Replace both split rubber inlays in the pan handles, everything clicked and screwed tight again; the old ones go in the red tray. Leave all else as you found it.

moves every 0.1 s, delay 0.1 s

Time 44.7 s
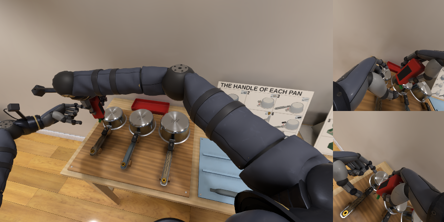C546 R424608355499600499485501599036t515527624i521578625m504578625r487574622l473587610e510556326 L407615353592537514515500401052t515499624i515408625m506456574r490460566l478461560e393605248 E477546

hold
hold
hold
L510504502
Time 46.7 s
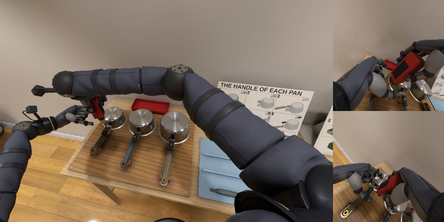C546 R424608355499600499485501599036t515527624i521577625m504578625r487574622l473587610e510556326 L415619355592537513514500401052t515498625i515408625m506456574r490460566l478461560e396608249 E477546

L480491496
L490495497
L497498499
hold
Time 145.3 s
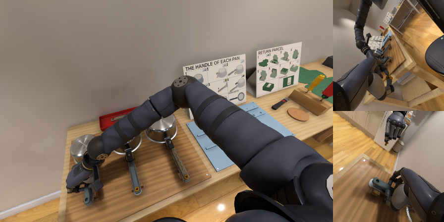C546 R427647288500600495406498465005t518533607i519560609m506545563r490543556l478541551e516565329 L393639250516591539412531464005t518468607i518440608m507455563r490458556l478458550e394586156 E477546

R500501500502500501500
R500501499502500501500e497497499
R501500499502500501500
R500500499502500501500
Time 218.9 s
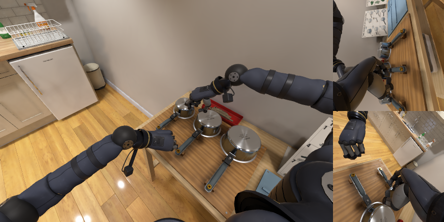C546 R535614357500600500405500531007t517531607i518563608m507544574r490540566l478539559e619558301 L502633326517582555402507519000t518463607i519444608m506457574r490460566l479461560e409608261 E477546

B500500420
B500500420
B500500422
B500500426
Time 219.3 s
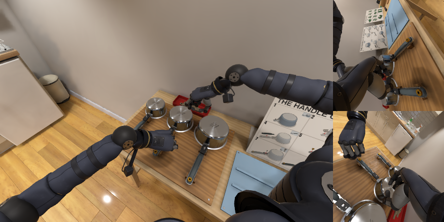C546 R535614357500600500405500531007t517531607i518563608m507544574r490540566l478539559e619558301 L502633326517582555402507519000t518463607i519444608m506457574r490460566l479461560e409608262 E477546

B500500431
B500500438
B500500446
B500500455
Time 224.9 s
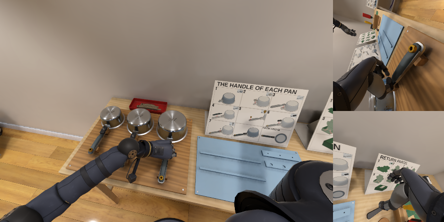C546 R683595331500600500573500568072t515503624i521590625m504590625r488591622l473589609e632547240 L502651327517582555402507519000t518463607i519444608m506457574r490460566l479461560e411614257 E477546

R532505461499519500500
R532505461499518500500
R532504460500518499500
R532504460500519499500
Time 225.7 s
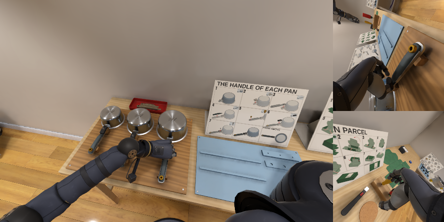C546 R710599297500600500598500519072t515503624i521590625m504590625r488591622l473589609e630546233 L502651327517582555402507519000t518463607i519444608m506457574r490460566l479461560e411614257 E477546

R532505462499518500500
R530504463499517499500
R525503469500515499500
R519503477500511499500
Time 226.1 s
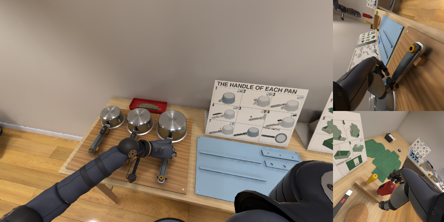C546 R724601280500600500600500493072t515503624i521590625m504590625r488591622l473589609e632548238 L502651327517582555402507519000t518463607i519444608m506457574r490460566l479461560e411614257 E477546

R511502486499507500500
R505500494
hold
R500499500500500499500
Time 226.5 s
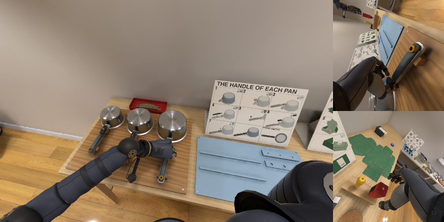C546 R730602273499600500598501481072t515503624i521590625m504590625r488591622l473589609e633550243 L502651327517582555402507519000t518463607i519444608m506457574r490460566l479461560e411614257 E477546

hold
hold
hold
R499500500
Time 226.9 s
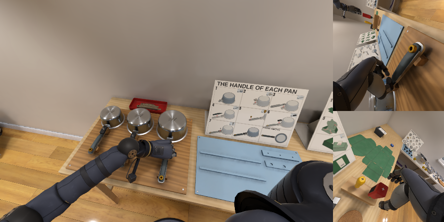C546 R730602273500600500598500481072t515503624i521590625m504590625r488591622l473589609e633550242 L502651327517582555402507519000t518463607i519444608m506457574r490460566l479461560e411614257 E477546

hold
R500505502t500505500i500494500m500495500r500495500l499497500
R500514506l499497500
R500522507t500505500i500494500m500495500r500495500l499498500
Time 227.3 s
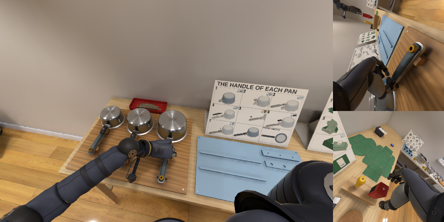C546 R730604274500600500598500481067t515505624i521587625m504588625r488589622l473586610e633550242 L502651327517582555402507519000t518463607i519444608m506457574r490460566l479461560e411614257 E477546

R500527505t500504500m500499500r500496500l499501499
R500528503t501515499i500492500m500496499l499503498
R500528501t500504500i500498500m500499500l499503498
R500526500t500498500i500502500m500499500l500503499
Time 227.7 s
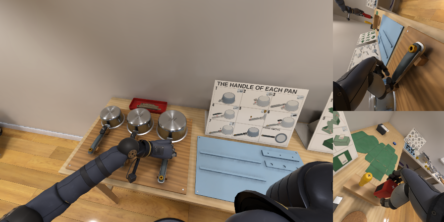C546 R730615276500600500598500481052t515516624i521580625m504584625r488584622l473582611e633556244 L502651327517582555402507519000t518463607i519444608m506457574r490460566l479461560e411614257 E477546

R500522500l499504499
R500514500
hold
R499500500
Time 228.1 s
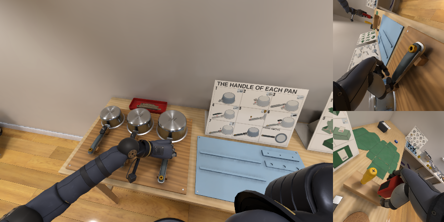C546 R730623276500600500598500481058t515510624i521584625m504584625r488584622l473583611e633561246 L502651327517582555402507519000t518463607i519444608m506457574r490460566l479461560e411614257 E477546

Rl500502499
Rl500503499
hold
R500500499
R501500498
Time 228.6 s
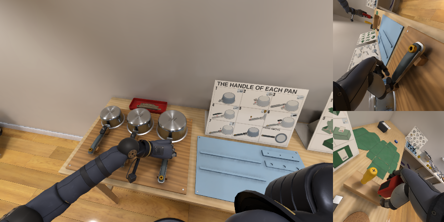C546 R730623276500600500598500481059t515510624i521584625m504584625r488584622l474583611e633561246 L502651327517582555402507519000t518463607i519444608m506457574r490460566l479461560e411614257 E477546

hold
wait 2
Rt500506500i500495500m500495500r500495500l499503498
Rl499503498
Ri500495500m500495500r500495500l499503498
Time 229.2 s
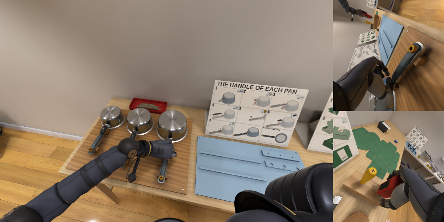C546 R730623275500600500598500481057t515511624i521583625m504583625r488583622l474583611e633561246 L502651327517582555402507519000t518463607i519444608m506457574r490460566l479461560e411614257 E477546

Rt500504500i500499500m501500500r500495500l499503498
Rt500504500m500501500r500495500l499503498
Rt500504500i500501500m500501500r500501500l499505498
Rt500504500r500501500l499508498
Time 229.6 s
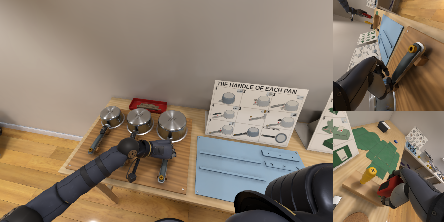C546 R730623275500600500598500481047t515517624i521579625m504580625r488578622l474582611e633561246 L502651327517582555402507519000t518463607i519444608m506457574r490460566l479461560e411614257 E477546

Rt500504500
hold
Rt500503500
Rt500503500
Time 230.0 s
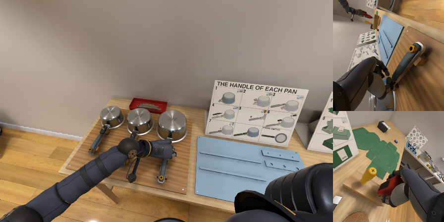C546 R730623275500600500598500481044t515522624i521581625m504581625r488580622l472590609e633561246 L502651327517582555402507519000t518463607i519444608m506457574r490460566l479461560e411614257 E477546

hold
Rt500502500
Rt499502500
Rt499502500
Rt500504499i500497500m500498500
Rt502518495i500489499m500494499r500497499l500499500
Rt503531488i500481497m500490498r500495499
Rt504535485i499479496m500489497r500494499l500498501
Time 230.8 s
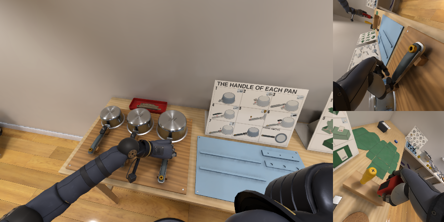C546 R730623275500600500598500481037t515527624i521579625m504580625r488579622l473589609e633561246 L502651327517582555402507519000t518463607i519444608m506457574r490460566l479461560e411614257 E477546

Rt504535485i499478496m500489498l500497501
R499499499
Rr501494499l500499500
R499499500t502534485i500477495m501488497
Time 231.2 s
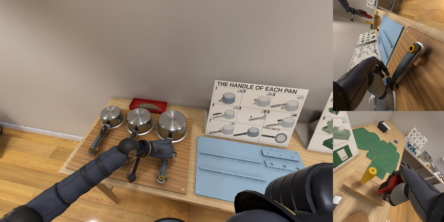C546 R730623275500600500598500481036t517528624i520579625m503579625r487578621l472586610e633561246 L502651327517582555402507519000t518463607i519444608m506457574r490460566l479461560e411614257 E477546

hold
R500492500
R500480500
R499464500
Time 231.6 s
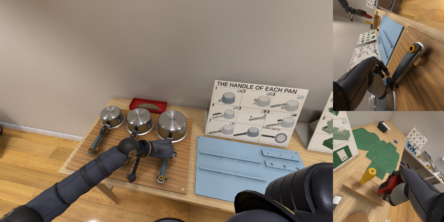C546 R730622275500600500598500481036t517528624i521579625m504579625r488578621l472587610e633561246 L501651327516582555402507519000t518463607i519444608m506457574r490460566l479461560e411614257 E477546

R498451500
R491451506500498500500
R477463518500496500500
R466476528500494500500e494476478
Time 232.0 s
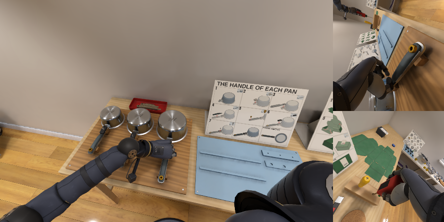C546 R727603278500600500599500483036t517528624i521579625m504579625r488578621l472587610e633552243 L502651327517582555402507519000t518463607i519444608m506457574r490460566l479461560e411614257 E477546

R461484533500492500500e494481481
R459487534501492501500e495483487
R458488535501492501500e496487491
R458488535500492501500t501534485l500499500
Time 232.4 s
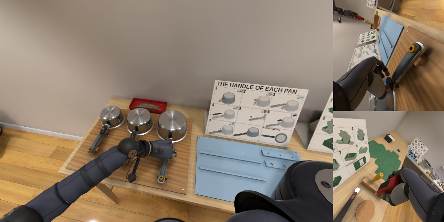C546 R711597291500600500600500494036t517528624i521579625m504579625r488578621l472587610e630543235 L502651327517582555402507519000t518463607i519444608m506457574r490460566l479461560e411614257 E477546

R458489535500492500500
R458489533500492500500 L500500500
R458488534501492501500
R459488535500492501500
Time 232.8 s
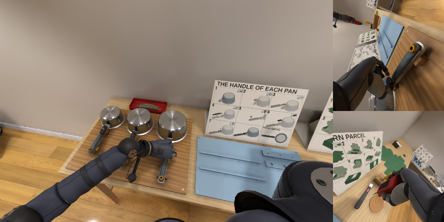C546 R693592306501600500600499505036t516528624i521579625m504579625r488578621l472586610e629539233 L502651327517582555402507519000t518463607i519444608m506457574r490460566l479461560e411614257 E477546

R458488535500492501500
R458488535500492500500
R458488536500492500500
R458488535500492500500
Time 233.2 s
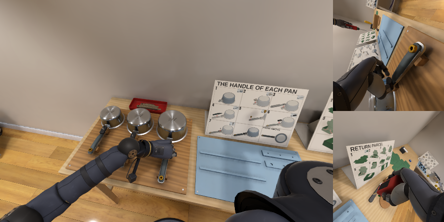C546 R676588321500600500599500517036t516528624i521579625m504579625r488578621l472586610e629536237 L502651327516582555402507519000t518463607i519444608m506457574r490460566l479461560e411614257 E477546

R458488534500492501500
R459488534500492501500
R459488535501492500500t500534485i500478495l500499500
R458488535501492500500e503506529
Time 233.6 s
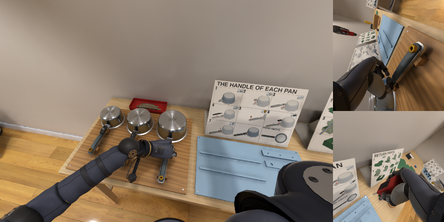C546 R658583336500600500596500529036t516528624i521579625m504579625r488578621l472586610e631535246 L502651327517582555402507519000t518463607i519444608m506457574r490460566l479461560e411614257 E477546

R458488535500492500500e503510532
R457489532500492500500
R454491529500492500500
R451495522500492500500 L499500499
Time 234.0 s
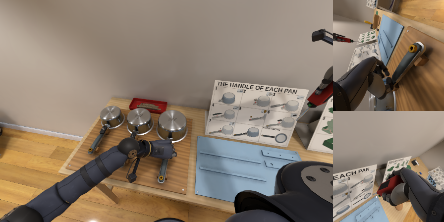C546 R640579350500600500592500540036t515528624i521578625m504579625r488578621l472585610e632538259 L502651327516582555402507519000t518463607i519444608m506457574r490460566l479461560e411614257 E477546

R448499514500491500500
R447504505500491500500
R446508498500492501500
R447510493500492501500
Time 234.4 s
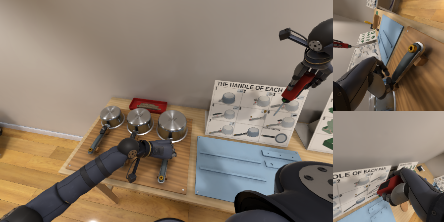C546 R618580356501600500586499551036t515528624i522578625m504579625r488578621l472585610e631542269 L502651327517582555402507519000t518463607i519444608m506457574r490460566l479461560e411614257 E477546

R447511491500492500500
R447512490500492500500
R447512490500492500500
R447511490500492500500
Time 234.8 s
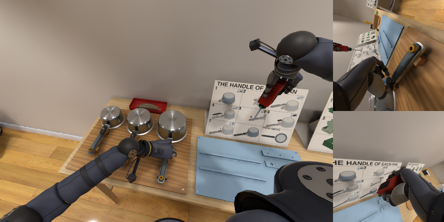C546 R595585352500600500580499560036t515528624i522578625m504579625r488578621l472585610e630545276 L502651327517582555402507519000t518463607i519444608m506457574r490460566l479461560e411614257 E477546

R447512490499492501500
R448512490499492501500
R448512490500492500500
R453510491500493500500e480522538
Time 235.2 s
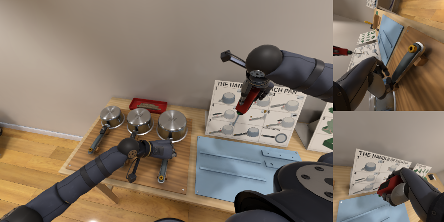C546 R573591348500600500572500569036t515528624i522578625m504579625r488578621l472585610e626554290 L502651327517582555402507519000t518463607i519444608m506457574r490460566l479461560e411614257 E477546

R464508494499495500500e483508528 Le499500500
R473505495500496500500e487496521
R477504495500496500500e487494518
R474505494500496501500e486494519
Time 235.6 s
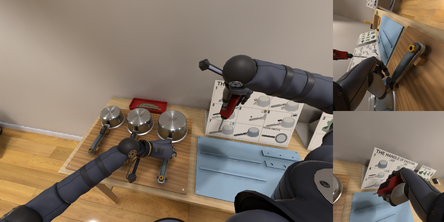C546 R558594345500600501566499575036t515528624i522578625m504579625r488578621l472585610e618558303 L502651327517582555402507519000t518463607i519444608m506457574r490460566l479461560e411614257 E477546

R463508493500495501500t503534485l500499500e477493528
R452510491500493500500e466492536 Le500500500
R447511490499492500500e458493539
R446512490499492500500e454493537 Le500499499
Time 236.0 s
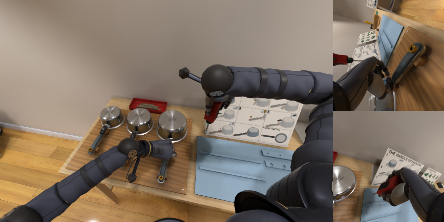C546 R541598342500600500560500580036t515528624i522578625m504579625r488578621l472584610e608556314 L502651327516582555402507519000t518463607i519444608m506457574r490460566l479461560e411614257 E477546

R447512490500492500500e451488533
R448512490500492500500e449482529
R450510490500493500500e447474523
R454509491500493501500e450473516
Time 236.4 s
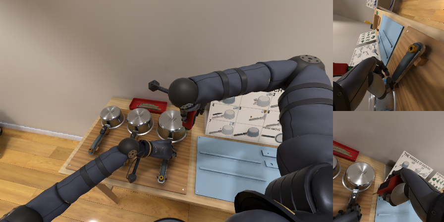C546 R519604338500600500550500587036t516528624i522578625m504579625r488578621l472584610e587551328 L502651327517582555402507519000t518463607i519444608m506457574r490460566l479461560e411614257 E477546

R464507493500494500500e460478510
R475504495500496500500e472484506
R488502497e484490502
Re495496500
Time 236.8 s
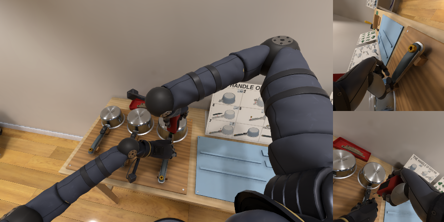C546 R505608336501600500544500590036t516528624i522578625m504579625r488578621l472584610e570542334 L502651327517582555402507519000t518463607i519444608m506457574r490460566l479461560e411614257 E477546

hold
R501498500
hold
hold
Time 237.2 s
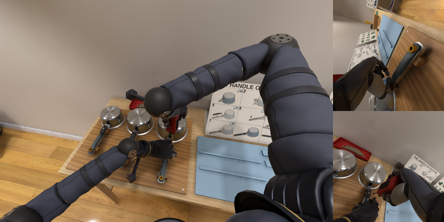C546 R505607336500600500544500590036t516528624i522578625m504579625r488578621l472584610e569540334 L502651327517582555402507519000t518463607i519444608m506457574r490460566l479461560e411614257 E477546

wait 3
R500498500
hold
hold
R500499501
R496500504
R492502506499500501500
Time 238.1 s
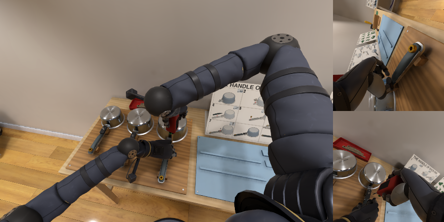C546 R505607336500600500544500590036t516528624i522578625m504579625r488578621l472584610e569540334 L502651327517582555402507519000t518463607i519444608m506457574r490460566l479461560e411614257 E477546

R492504506
R494504505499500501500
R497502502
hold
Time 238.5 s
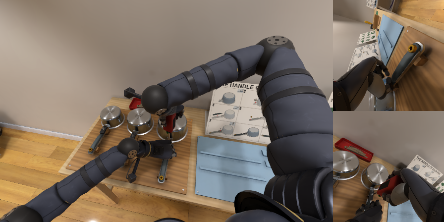C546 R502609339499600498544502590036t516528624i522578625m504579625r488578621l472584610e567542334 L502651327517582555402507519000t518463607i519444608m506457574r490460566l479461560e411614257 E477546

hold
R500500500
R500503500
R501505499
R501506499
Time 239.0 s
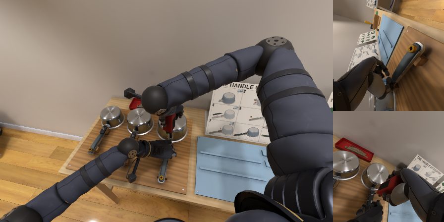C546 R502610339499600499544502590036t516528624i522578625m504579625r488578621l472584610e567542335 L502651327517582555402507519000t518463607i519444608m506457574r490460566l479461560e411614257 E477546

R500508499
R500509499
R501507500
R502506500
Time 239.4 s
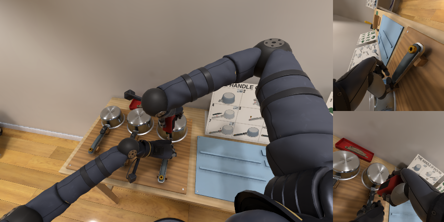C546 R502611339498600500544501590036t516528624i522578625m504578625r488578621l472584610e567543336 L502651328517582555402507519000t518463607i519444608m506457574r490460566l479461560e411614258 E477546

hold
R501505499
hold
hold
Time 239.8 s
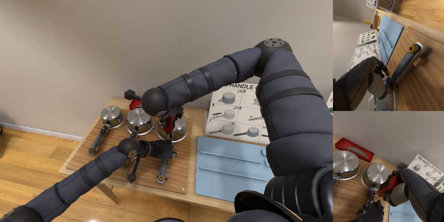C546 R502611339498600499544501590036t516527624i522578625m504578625r488578621l472584610e567543335 L502651327517582555402507519000t518463607i519444608m506457574r490460566l479461560e411614257 E477546

R501505500
R501505500
hold
hold
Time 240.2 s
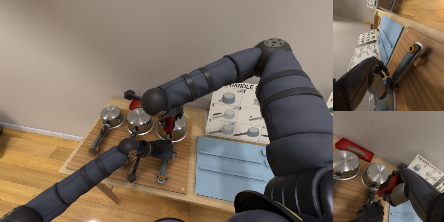C546 R502611339499600499544501590036t516527624i522578625m504578625r488578621l472584610e567543335 L502651327517582555402507519000t518463607i519444608m506457574r490460566l479461560e411614257 E477546

hold
hold
hold
hold
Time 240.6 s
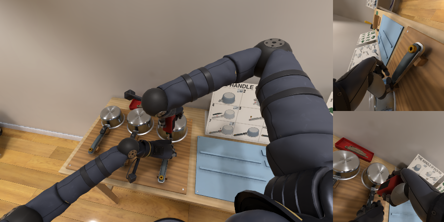C546 R502611339499600499544501590036t516527624i522578625m504578625r488578621l472584610e567543335 L502651327517582555402507519000t518463607i519444608m506457574r490460566l479461560e411614257 E477546

hold
R501505500
hold
R501505499
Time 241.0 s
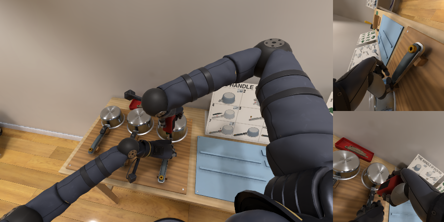C546 R502611339498600499544501590036t516527624i522578625m504578625r488578621l472584610e567543335 L502651327517582555402507519000t518463607i519444608m506457574r490460566l479461560e411614257 E477546

hold
hold
hold
hold
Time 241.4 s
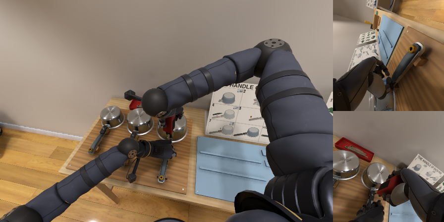C546 R502611339498600499544501590036t516527624i522578625m504578625r488578621l472584610e567543335 L502651327517582555402507519000t518463607i519444608m506457574r490460566l479461560e411614257 E477546

hold
hold
R501505500
hold
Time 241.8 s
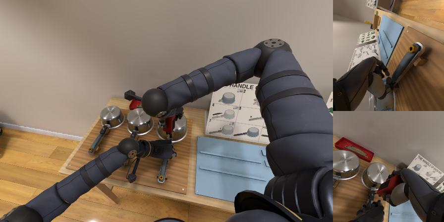C546 R502611339498600499544501590036t516527624i522578625m504578625r488578621l472584610e567543335 L502651327517582555402507519000t518463607i519444608m506457574r490460566l479461560e411614257 E477546

hold
Rt504534486i498479495r501495500l500499500
hold
hold
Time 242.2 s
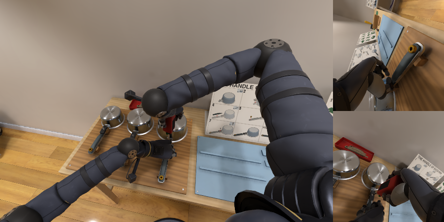C546 R502611339498600499544501590036t516528624i521578625m504578625r488578621l472583610e567544335 L502651327517582555402507519000t518463607i519444608m506457574r490460566l479461560e411614257 E477546

hold
hold
hold
R500505499t501534486
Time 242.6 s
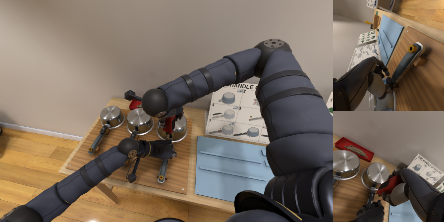C546 R502612339499600499544501590036t517528624i520578625m504578625r488577621l472583610e567544335 L502651327517582555402507519000t518463607i519444608m506457574r490460566l479461560e411614257 E477546

hold
hold
hold
hold
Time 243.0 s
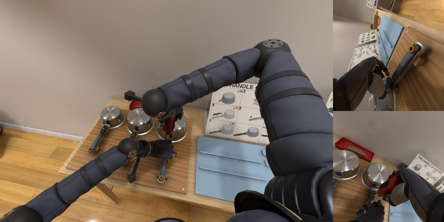C546 R502612339499600499544501590036t517527624i520578625m504578625r488577621l472583610e567544335 L502651327517582555402507519000t518463607i519444608m506457574r490460566l479461560e411614257 E477546

hold
hold
R501504500
hold
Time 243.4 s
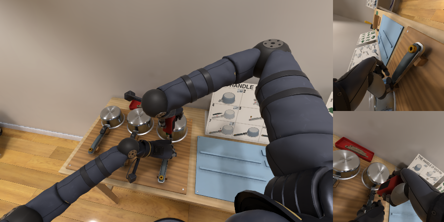C546 R502612339499600499544501590036t515527624i520578625m504578625r488578622l472583610e567544335 L502651327517582555402507519000t518463607i519444608m506457574r490460566l479461560e411614257 E477546

hold
hold
hold
R502505500t510535486i500482496r500493499
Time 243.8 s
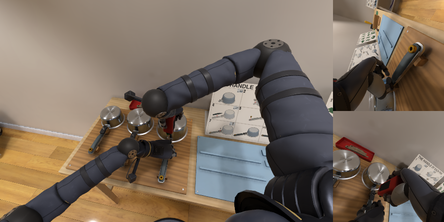C546 R502612339499600499543501590036t510527624i521576625m505579625r488581622l472583610e567544335 L502651327517582555402507519000t518463607i519444608m506457574r490460566l479461560e411614257 E477546

hold
Rt515536486i499484497r500493499
R503504499
Rt518536485 L501500501
